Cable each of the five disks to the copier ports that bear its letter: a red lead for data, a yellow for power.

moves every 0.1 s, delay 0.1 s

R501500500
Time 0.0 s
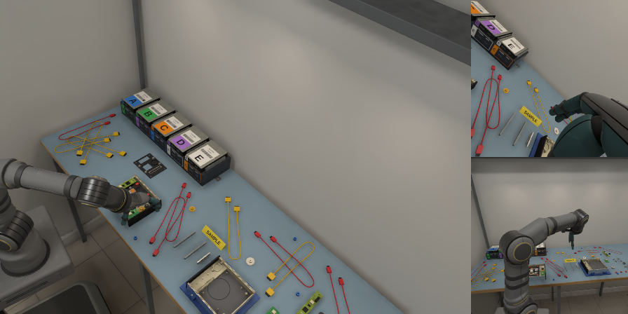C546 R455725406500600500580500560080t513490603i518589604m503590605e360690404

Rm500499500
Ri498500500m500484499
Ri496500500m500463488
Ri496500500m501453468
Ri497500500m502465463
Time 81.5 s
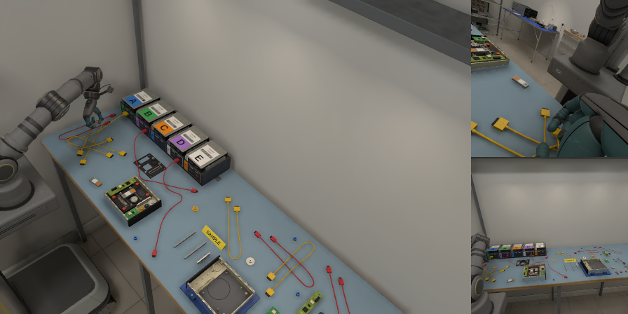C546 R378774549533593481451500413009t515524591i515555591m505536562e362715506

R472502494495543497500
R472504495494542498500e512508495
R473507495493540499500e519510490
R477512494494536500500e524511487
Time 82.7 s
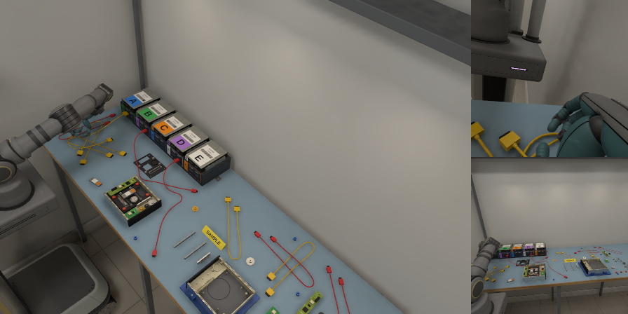C546 R362787542507587452402496479009t515524591i515555591m505536562e373723500

R501501499
hold
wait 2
R501503495503502501500t500503500i500497500
R502508490506504501500t500505500i500495500e515498482
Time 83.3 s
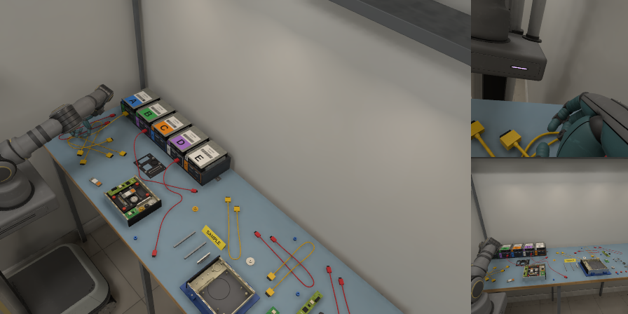C546 R362787542507587452402496479009t515524591i515555591m505536562e374723500

R503517482511506501500e525497466
R504524477515508501500i500497500e532501454
R503527478515508501500i500498500e530506456
R502524483512506501500t500501500e525514464
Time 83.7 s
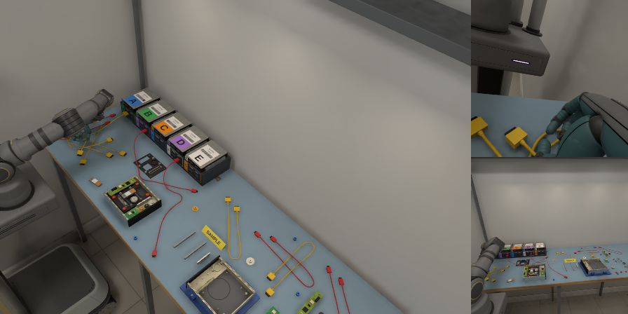C546 R362791538504591459401497483002t515529591i515550592m505536562e379723492

R501519491t500499499i500498499
R501513496t501504497i501494497m500500499
Rt500501500i500500501m500500501
Ri500502501m500500501
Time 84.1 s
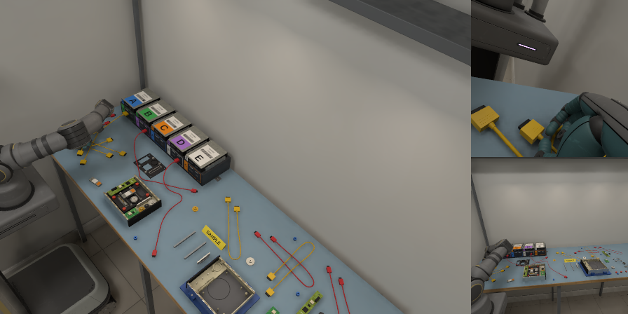C546 R363798535501595468401497488000t515530590i516547591m505536562e385726483

hold
R500500499
hold
hold
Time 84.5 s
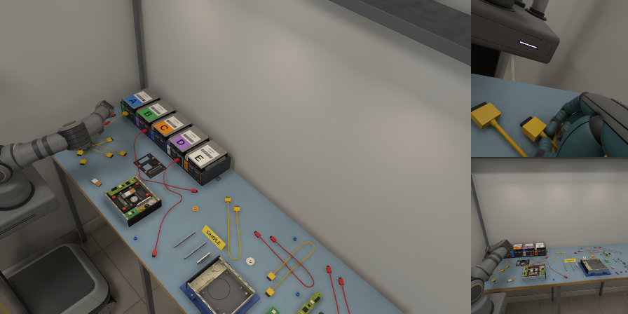C546 R363799535501595468401497488000t515530590i516549592m505536563e386727483

hold
hold
Rt500503500i500497500
Rt500505500i500495500
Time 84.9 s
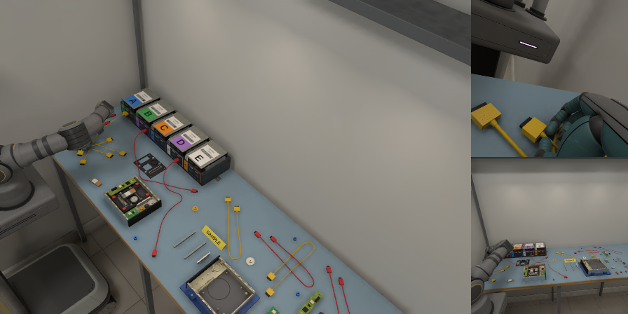C546 R363799534501595468401497488000t515530591i516549592m505536563e386727483

Ri500495500
Rt500504500i501495500
Rt500504500i501494499
Rt500501499i500498499
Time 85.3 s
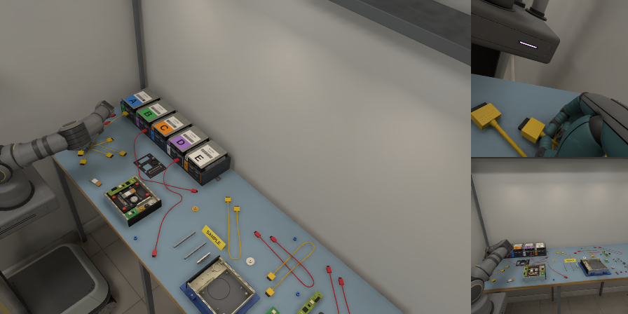C546 R363799534501595468401497488000t515533592i515546593m505536563e386727483

Rt501505496i501494496m500500499
Rt501509494i502491494m500500497
Rt501511494i502490494
Rm500500497
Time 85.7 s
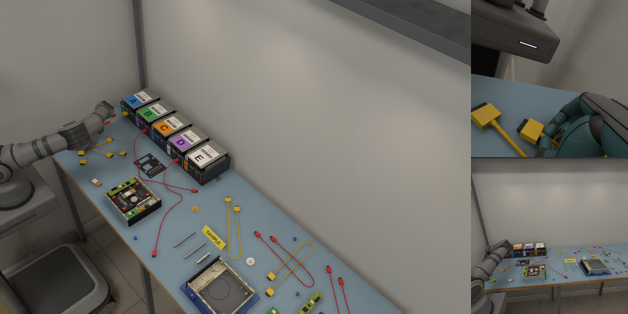C546 R363799534501595468401497488000t515533591i516545593m505536561e386727483

R500499500m500500497
R500497500
R500493500m500500497e502502496
R500486500e503502494
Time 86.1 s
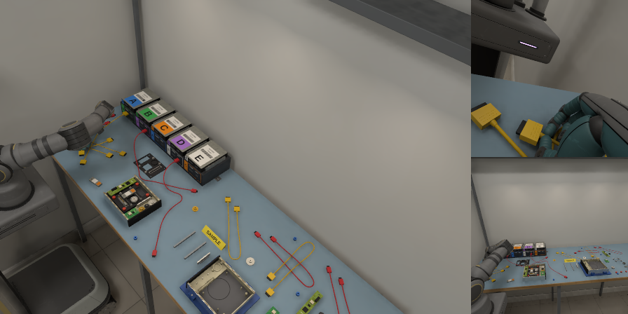C546 R363799534501595468401497488000t515533591i516545593m505536558e386727483

R501482500m500500497e503501493
R501481499
R501484499m500500498
R500489499m500501498
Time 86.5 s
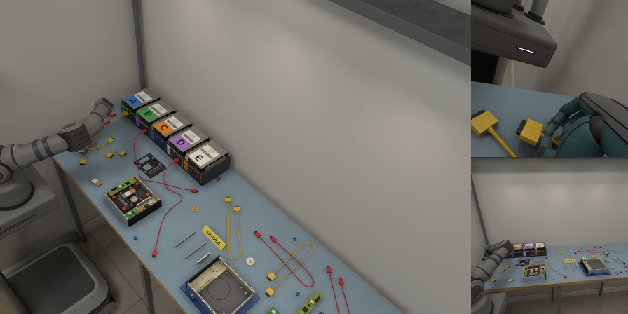C546 R363795535501595468401497488000t515533591i516545593m505537555e386727481

hold
hold
hold
hold
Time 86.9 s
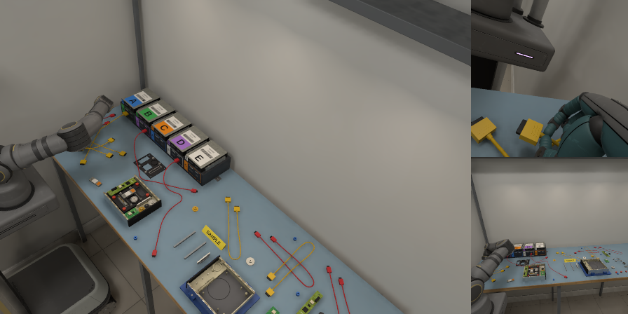C546 R363792534501595468401497488000t515533591i516545593m505537553e386726481

R501499500498499500500
R503498500495497499500
R506495500488492497500
R510493501481487494500
R514490501475481492500
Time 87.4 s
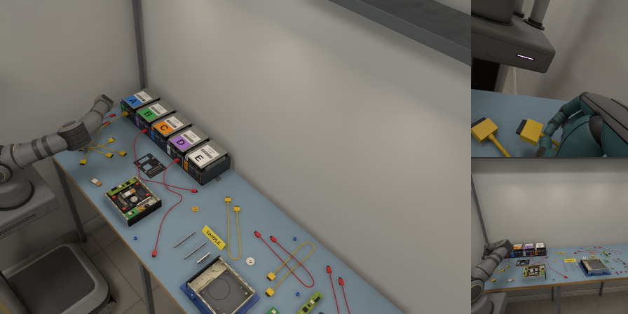C546 R363792534503593465401497486000t515533591i516545593m505537553e385726483

R518489502473475490500
R522489502476469489500e454494555
R527488504482465490500e443479553
R532487507490462493500e445472541
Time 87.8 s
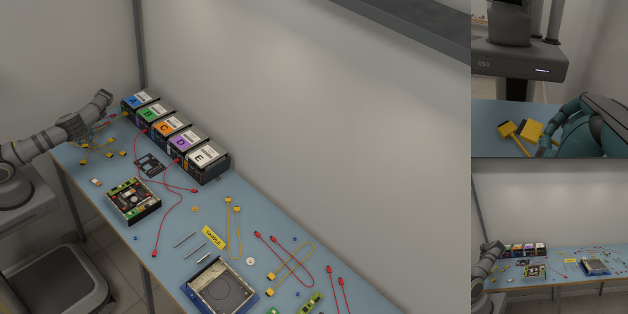C546 R369789534520581445406499465000t515533591i516545593m505537553e377729497

R536486509497460497500
R538488511501458500500
R538492511502457502500
R536496512502457503500
